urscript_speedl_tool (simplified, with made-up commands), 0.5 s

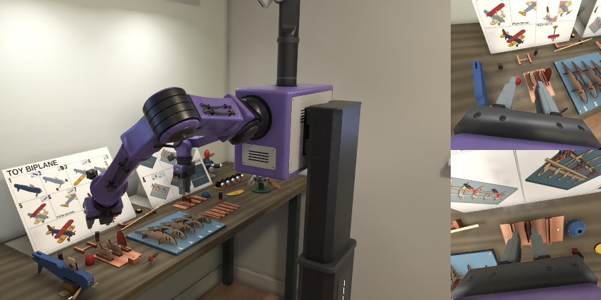R -172 570 1689, 0 100 0, 53 0 85, 24. L -365 471 1115, -36 71 61, 86 0 51, 40. Base. Camera 628, 0 22 97, 100 -1 0

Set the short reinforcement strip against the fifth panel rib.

right: speedl(in_tool([0.000, 0.000, 0.024, 0.00, 0.00, 0.02]), a=5)
right: rq_move(249)
left: speedl(in_tool([0.000, 0.000, 0.000, 0.00, 0.00, 0.00]), a=5)
left: rq_move(145)
set_base([0.000, 0.000, 0.000])
